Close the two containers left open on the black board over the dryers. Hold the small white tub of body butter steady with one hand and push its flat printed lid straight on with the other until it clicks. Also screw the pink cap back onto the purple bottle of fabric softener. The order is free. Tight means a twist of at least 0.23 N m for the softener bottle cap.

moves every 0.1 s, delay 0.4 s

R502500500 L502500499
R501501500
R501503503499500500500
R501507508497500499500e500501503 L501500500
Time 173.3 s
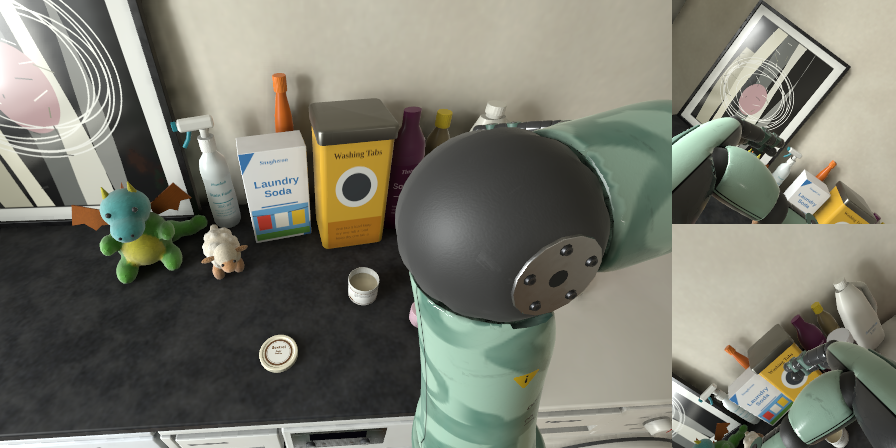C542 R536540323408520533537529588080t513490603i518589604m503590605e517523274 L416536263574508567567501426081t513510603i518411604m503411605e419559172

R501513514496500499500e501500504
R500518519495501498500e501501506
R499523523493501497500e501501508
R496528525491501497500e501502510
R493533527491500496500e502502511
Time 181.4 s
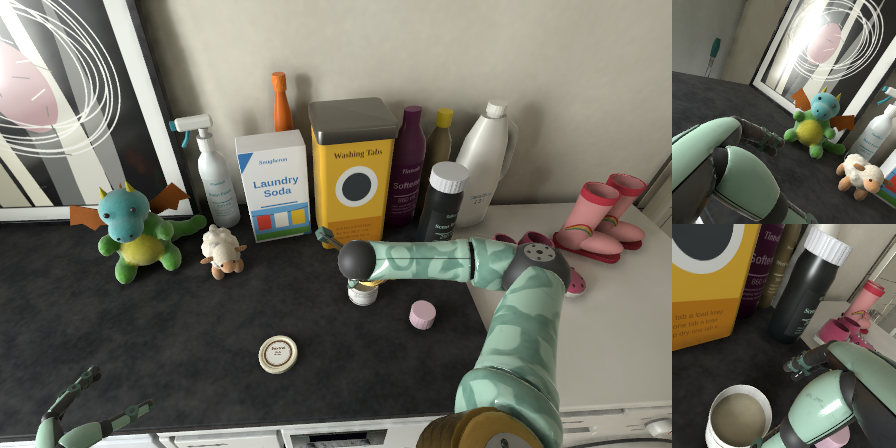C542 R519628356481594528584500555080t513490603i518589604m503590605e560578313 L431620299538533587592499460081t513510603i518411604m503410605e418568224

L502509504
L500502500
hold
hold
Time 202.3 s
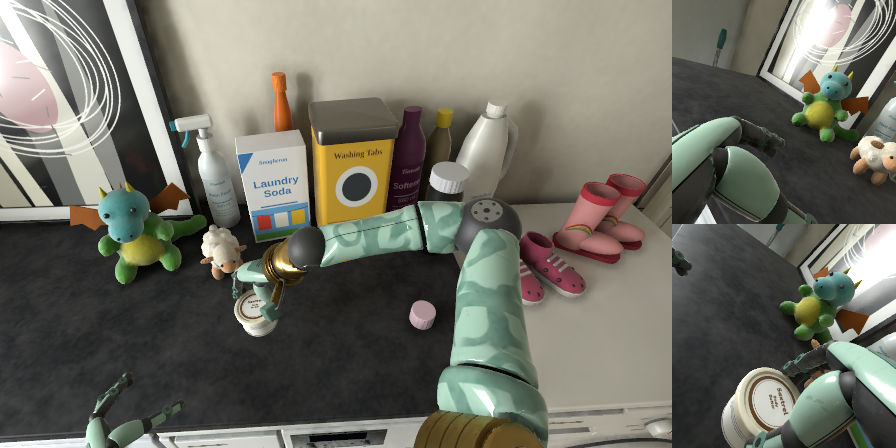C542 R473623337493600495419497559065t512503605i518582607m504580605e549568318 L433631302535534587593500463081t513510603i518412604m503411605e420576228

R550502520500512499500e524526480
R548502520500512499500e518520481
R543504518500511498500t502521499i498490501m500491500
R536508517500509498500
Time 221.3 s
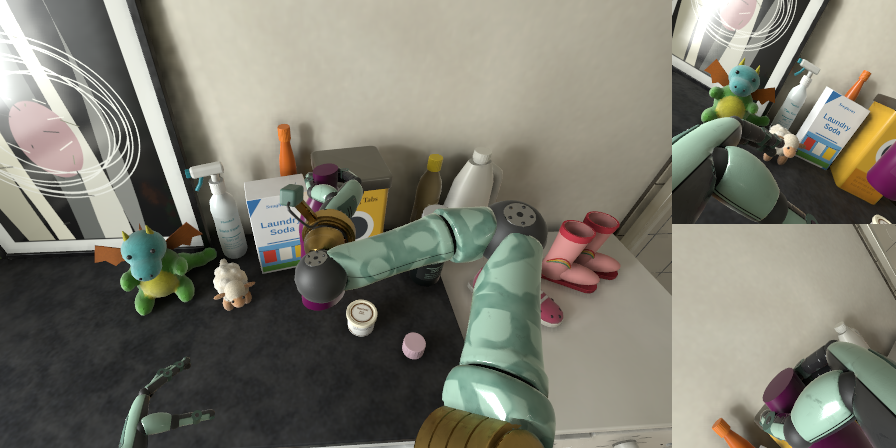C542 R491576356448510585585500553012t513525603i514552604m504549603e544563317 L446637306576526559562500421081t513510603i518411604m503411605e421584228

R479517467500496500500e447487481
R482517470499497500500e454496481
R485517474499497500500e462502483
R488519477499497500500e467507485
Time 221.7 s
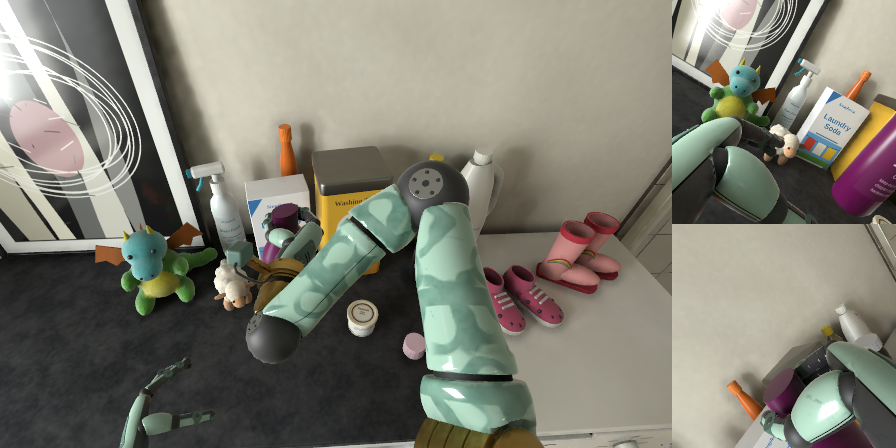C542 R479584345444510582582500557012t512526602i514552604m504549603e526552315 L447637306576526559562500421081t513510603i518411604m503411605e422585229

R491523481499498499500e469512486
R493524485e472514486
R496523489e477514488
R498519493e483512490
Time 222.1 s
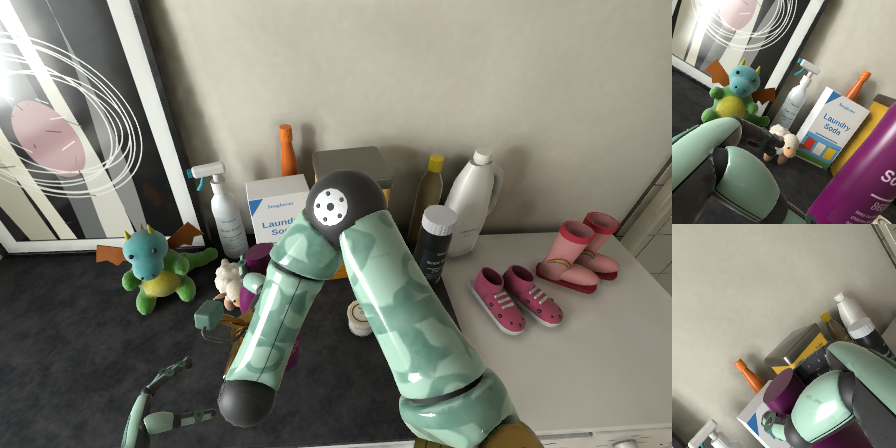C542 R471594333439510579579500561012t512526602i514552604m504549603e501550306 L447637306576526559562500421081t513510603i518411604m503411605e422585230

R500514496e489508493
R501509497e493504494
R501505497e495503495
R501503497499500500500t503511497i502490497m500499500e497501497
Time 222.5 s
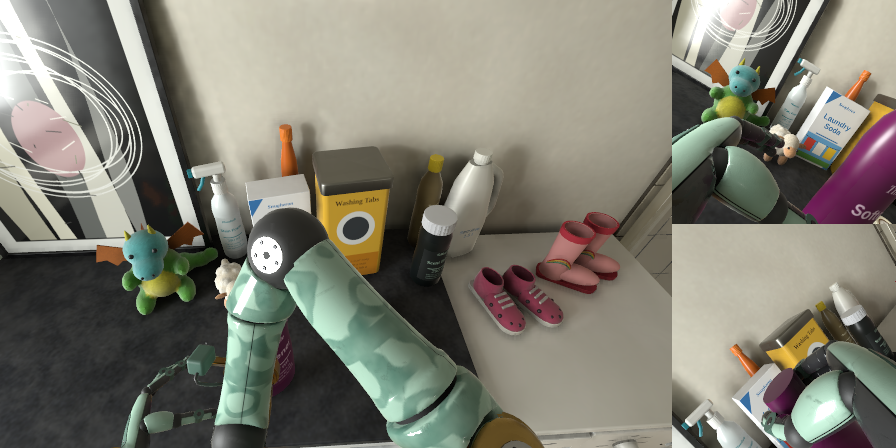C542 R468604329439510578579499562012t512526602i514552604m504549603e492556301 L447637306576526559562500421081t513510603i518411604m503411605e423585230

Rt499500500i500499500m500499500
Rt499499500i499501500m500501500
Rt499498500i499502500m500503500
Rt500498500i499503500m500504500
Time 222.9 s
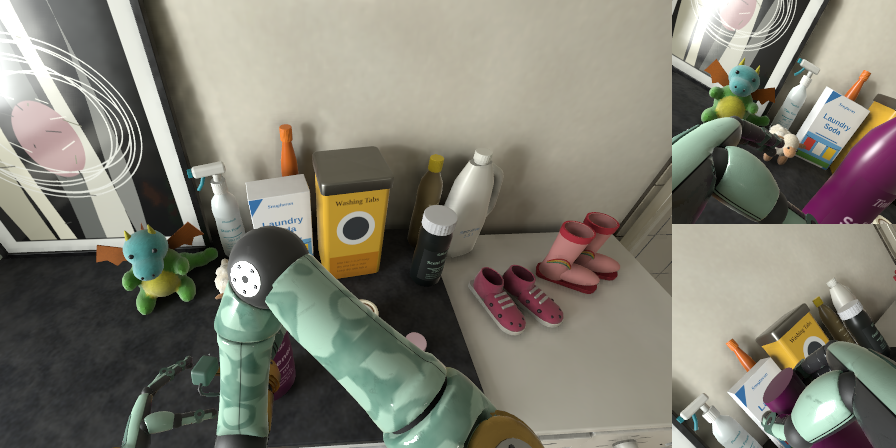C542 R468608329439510578579500562013t512525603i515552604m504549603e488559298 L447637306576526559562500421081t513510603i518411604m503411605e422585230

R501501499500500500500t500492500i500508500m500512500
Rt501482501i501517501m500517501
Rt501480501i501519501m500521501
Rm500514501
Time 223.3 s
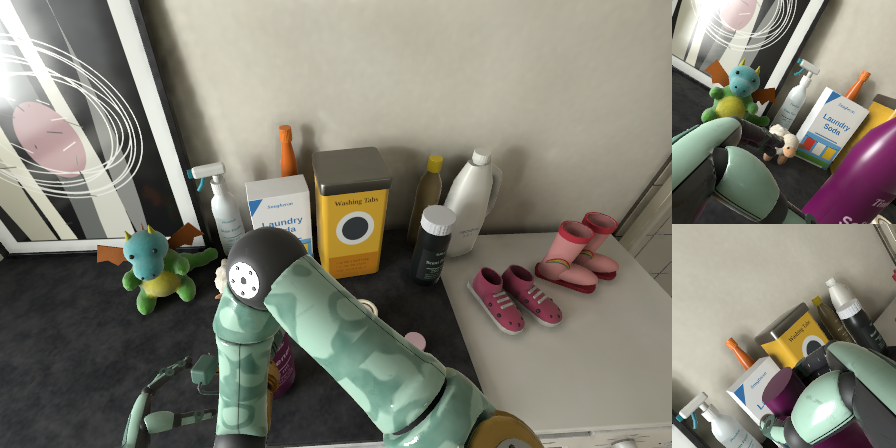C542 R468608329439511578579500562018t511522603i514556604m504552604e487558299 L447638307576526559562500421081t513510603i518411604m503411605e422585231

Ri502507500m500510500
Rm500505500
hold
Ri501501500
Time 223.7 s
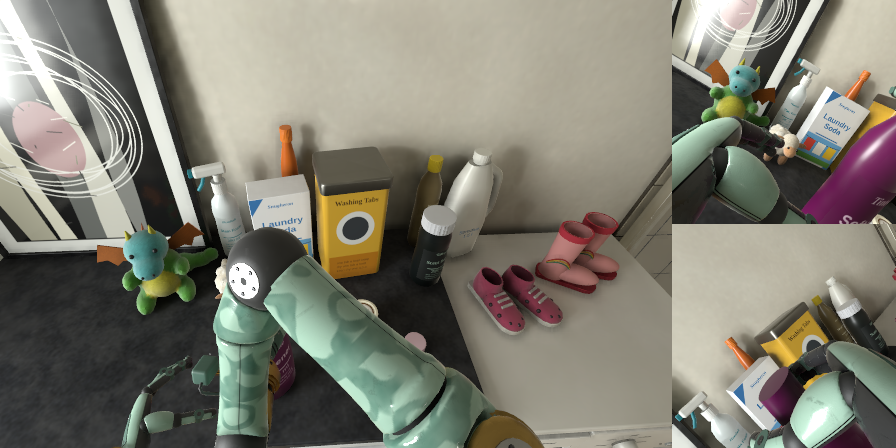C542 R468608329439511578579500562059t512503604i515576605m504574605e487559299 L447637307576526559562500421081t513510603i518411604m503411605e422585230

hold
hold
hold
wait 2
R501500499
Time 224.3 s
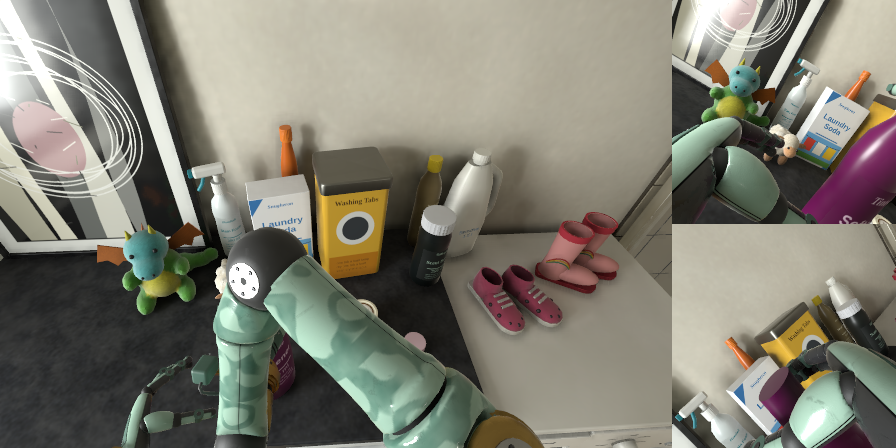C542 R468608329439511578579500562065t512501604i517579605m503578605e487559299 L447637307576526559562500421081t513510603i518411604m503411605e422585231

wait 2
R500491500499499498500t500501500i500498500m500498500e504487497 L508501504500498500500
R500480502497499496500e511474495 L517503510500497500500
R502470506494498493500 L526506516500496500500
R504466510492497490500 L532507521501495500500
R506474516491496489500 L533507522500495500500
R507484521490496487500 L529506521500496501500
R511489524489496486500 L524503519500497500500
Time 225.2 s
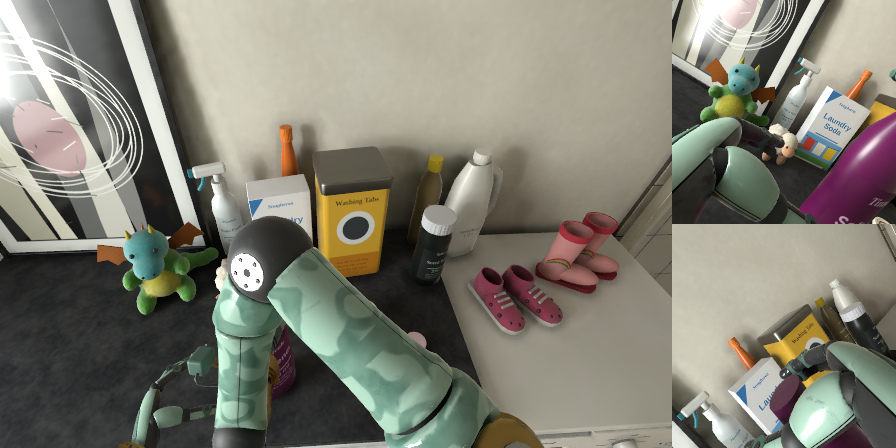C542 R468604330438514577578499562063t512501604i517577605m503577605e490553298 L450638310575526561563499423081t513510603i518411604m503411605e424586232

R517490523489496486500 L519502515
R523490520489495486500 L514501511
R528491517489495486500 L509500506t500497501i500504501m500505500
R533496514489496486500 L505499501t500496501i500505501
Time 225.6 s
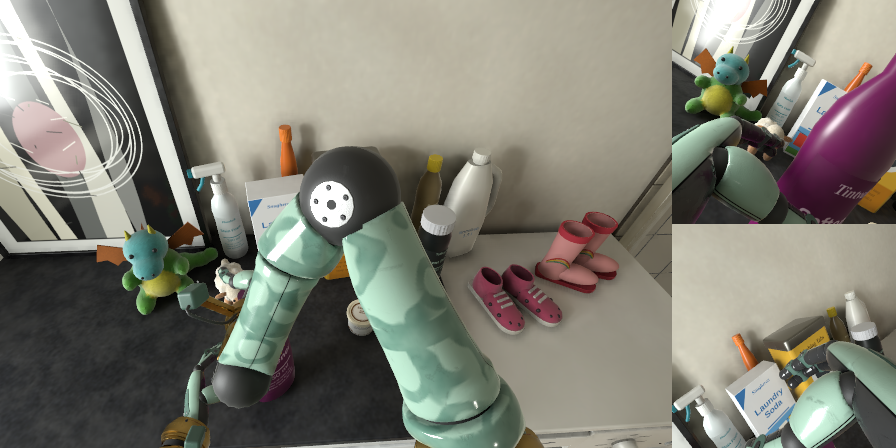C542 R469593338439539569573495568062t512502604i517577605m503577605e511536299 L464642321570526566569500427081t513510603i518411604m503411605e436593242

R534501511490496486500 Lt500496501i500504500m500505500
R528505507492497489500e528507503 L501499498t500494500i500497499m500505500
R521508504494498492500e533527521 L501499498t500494500m500505500
R519509503495498493500e539548533 Lt500495500m500505500
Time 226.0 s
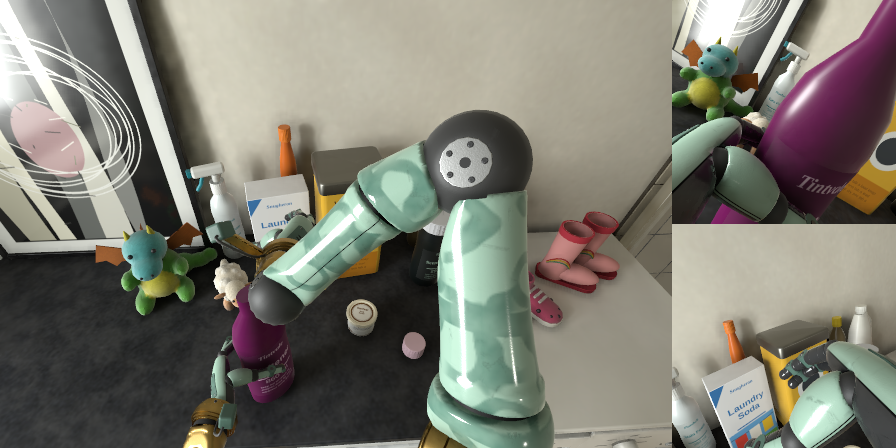C542 R480590347445563556567493574062t512502604i517577605m503577605e533532298 L469642326570526567569499428081t513509604i518415606m503413605e440595243

R520510504495498493500e535556529 Lt500495500i500497499m500505500
R525518505495498492500e530565522 Lt500495500m500505500
R531528505493498490500 Lt500495500m500505500
R534534503492497489500 Lt500495500m500500501
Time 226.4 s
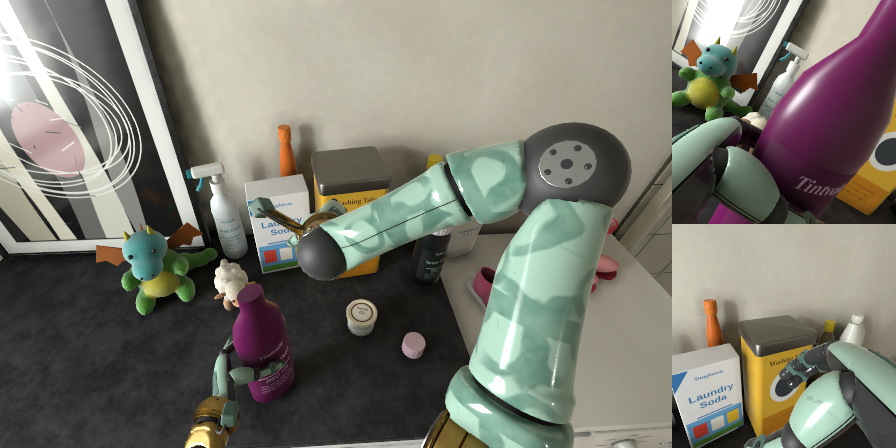C542 R492594351453576544562492578062t512502604i517577605m503577605e550543305 L469642326570526567569499428071t513502604i518416606m503420605e440595244

R536537500492497489500e516580490 Lt500495500m500499500
R537538496492497489500e514554480 Li500501500m500502500
R539538493492498488500e517532475 Lt500489500i500506502m500506500
R538536491492497488500e516523474 Lt501481498i500511502m500509499
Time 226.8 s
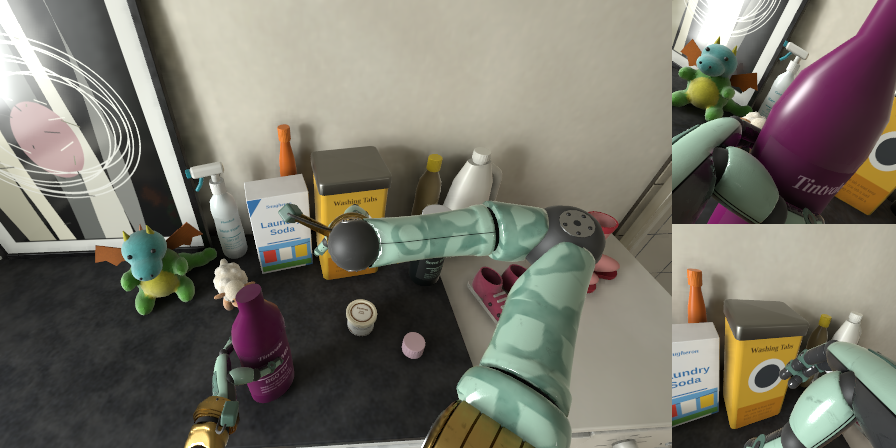C542 R502601353461585536558493581062t512502604i517577605m503577605e560567311 L469642326570526567569499428065t513497604i517415606m503423605e440595243

R537535488492497489500 Lt501479498i500510502m500509499
R536535486491497489500 Lt501479498i500508501m500511499
R535535487491497488500
R532535491492497489500
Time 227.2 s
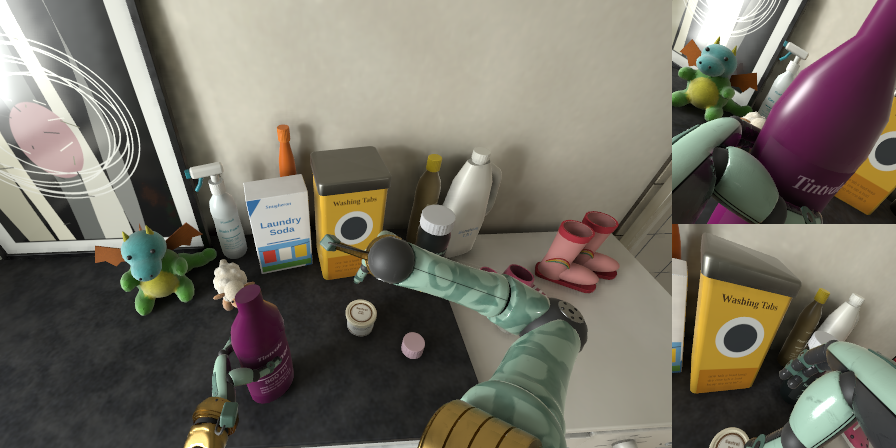C542 R518619352474594522553495585062t512502604i517577605m503577605e567595303 L469642325570526567569499428062t513495604i517417606m503423605e439595243

R527536495493497490500 Lt501479497i500505501
R519539498495498493500e501502496
R509541499497499496500e497506500
R503535499e495507502
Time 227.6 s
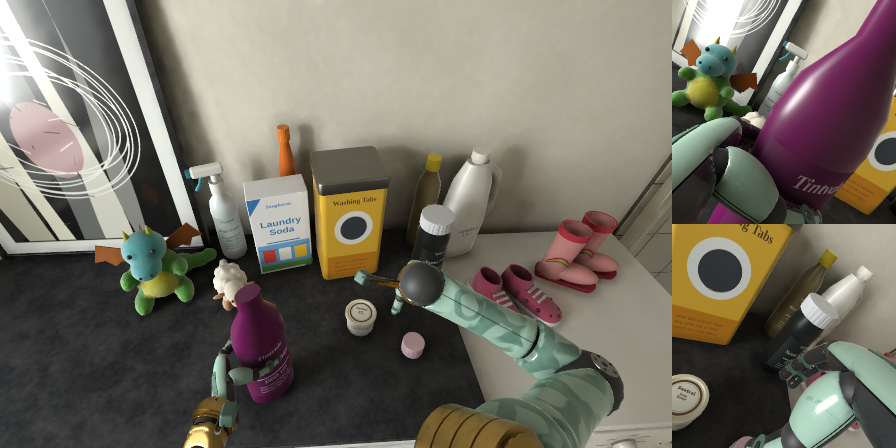C542 R534634347489599508548498588062t512502604i517577605m503577605e574602290 L469642326570526567569499428058t513493605i517422607m503424605e439595243

R501526498e496506502
R500515497e496505502
R500505498
hold
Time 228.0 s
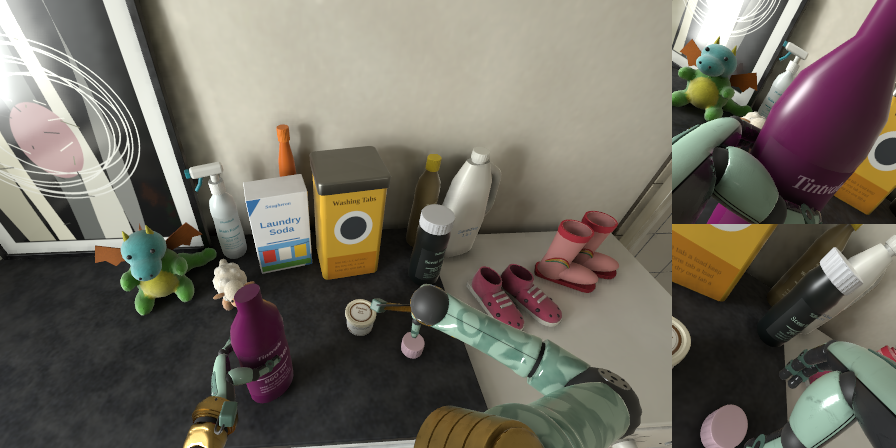C542 R543654346500600499545500589062t512502604i517577605m503576605e574604287 L468642326570526567569499428059t513493605i517421607m503424605e439595243

hold
hold
hold
R499499498 L500499497
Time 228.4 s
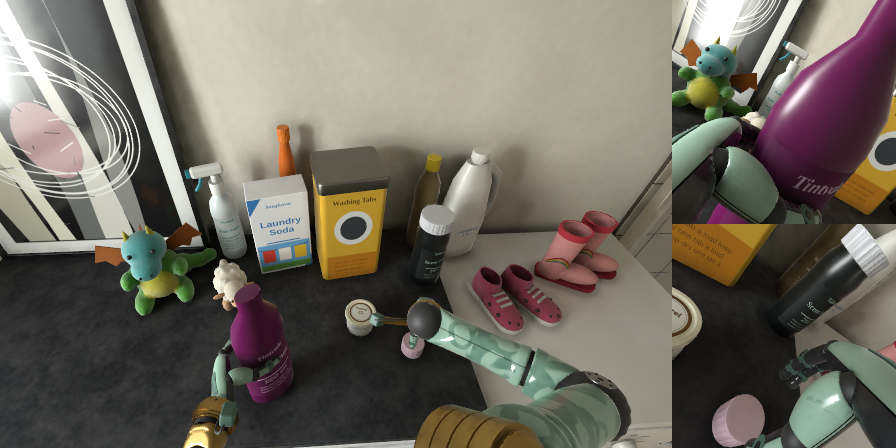C542 R543660346500600500545500589062t512502604i517577605m503577605e574605287 L469642326570526567569499428059t513493605i517421607m503424605e439596243

hold
R499499498
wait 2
R500501498t500502500i500499500m500499500
R500512497t500505501i500498500
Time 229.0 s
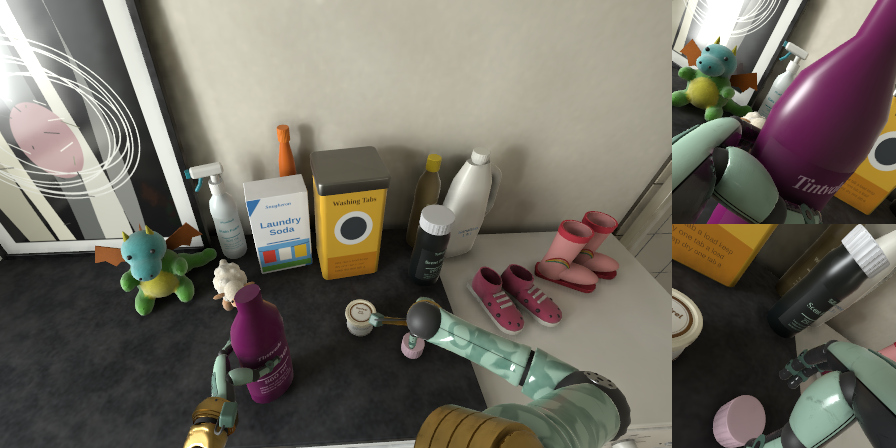C542 R543660346500600500545500589062t512502604i517577605m503576605e574605287 L469642326570526567569499428059t513493605i517421607m503424605e439595243

R500522496t500502500m500498500
R499523496
R499519497t500499500
R500516498e493510500
R500512498
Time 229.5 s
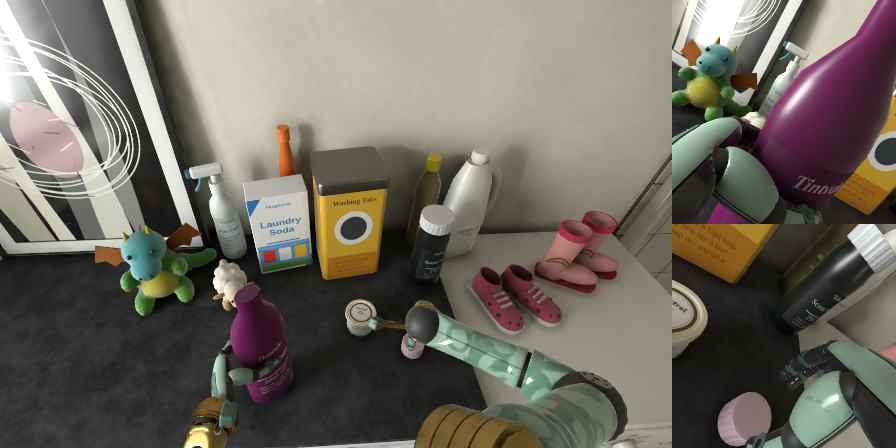C542 R543665345500600500545500589058t512505604i517575605m504575605e573607287 L469642325570526567569499428059t513493605i517421607m503424605e439595243

R500506497
hold
hold
Rt500505500i500496500m500496500
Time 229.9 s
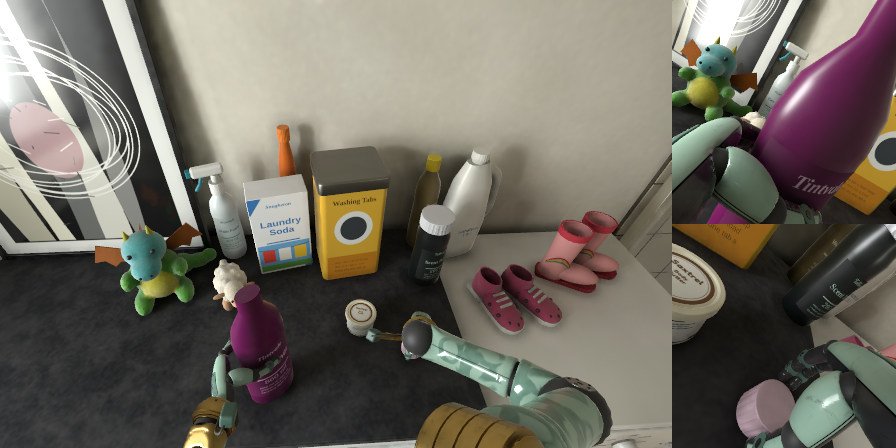C542 R543673345500600500545500589058t512504604i517575605m504575605e571610286 L469642325570526567569499428059t513493605i517421607m503424605e439595243

Ri500495500m500495500
Rt500505500i500495500m500495500
Rt500505500i500495500m500495500
R500500498t500505500i500495500m500495500
Rt500505500i500495500m500495500
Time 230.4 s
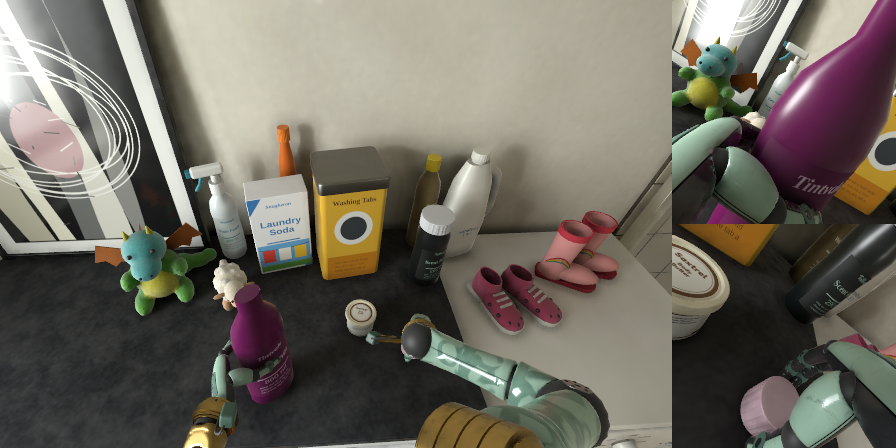C542 R543673345500600500545500589056t512505604i517574605m504574605e571610286 L469642325570526567569499428059t513493605i517421607m503424605e439595243

Rt500504500i500495500m500495500
Ri500498500m500499500
Rt501514498i500493499m500497499
Rt502523495i500487497m500494498
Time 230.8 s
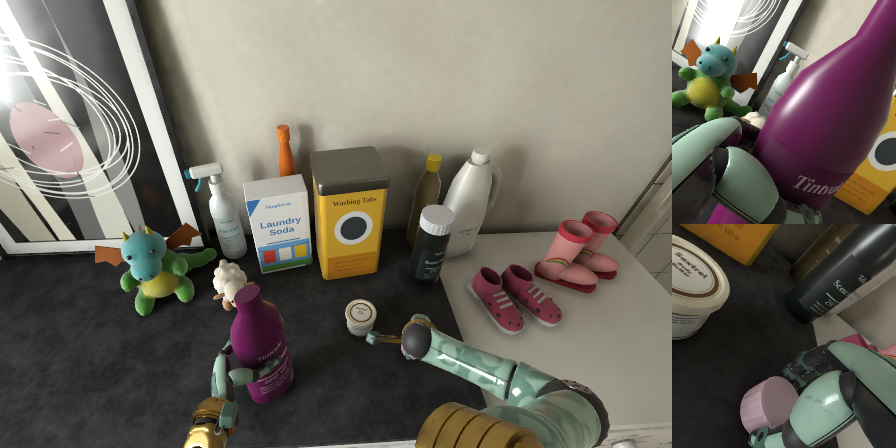C542 R543673345500600500545500589044t513511604i517567605m504567605e571610286 L469642325570526567569499428059t513493605i517421607m503424605e439595243

R500498498t502525494i500485497m500493498
R500490498t502525494i500483497m500491498
R500480498 Li500505501
R498469498500498500500e507487504
R494462498500495500500i499483496e507486504
R486460497500490500500e505487505
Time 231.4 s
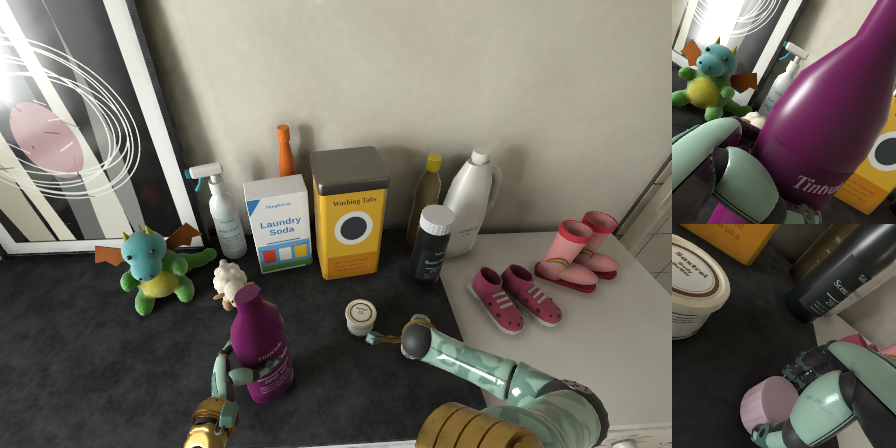C542 R543673345500600500545500589039t513514604i518565605m503565605e571610286 L469642325570526567569499428059t513493605i517421607m503424605e439595243

R479461495500485500500
R476463495500482500500
R475463495500481500500
R474463496500482500500
